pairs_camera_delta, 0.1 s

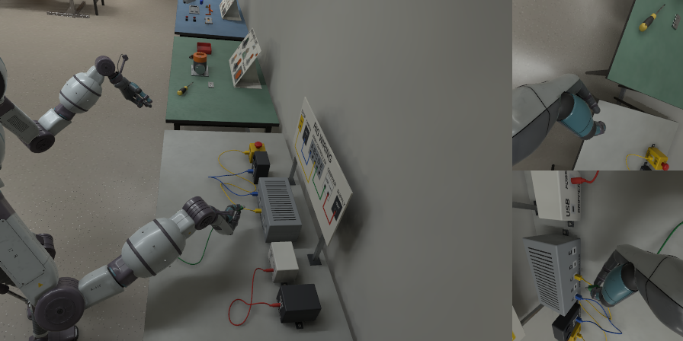R -74 155 1308, 39 -40 83, 4 90 43, 0, tips 24 46 152, 24 71 154, 9 56 78. L -537 -338 1685, 83 54 13, 34 -33 -88, 10, tips 22 -36 153, 23 -80 155, 9 -54 93. Base. Camera 1885, 14 -75 -65

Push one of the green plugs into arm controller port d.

R: position x=+18 y=+14 z=+14 rotation rx=+4.2 ry=+0.4 rz=+8.8 thumb thumb_x=+1 thumb_y=+14 thumb_z=-4 index index_x=+2 index_y=-13 index_z=-5 middle middle_x=+0 middle_y=+0 middle_z=+1 | L: position x=+0 y=+0 z=+0 grip=+1 thumb thumb_x=+0 thumb_y=+0 thumb_z=+0 index index_x=+0 index_y=+0 index_z=+0 middle middle_x=+0 middle_y=+0 middle_z=+0
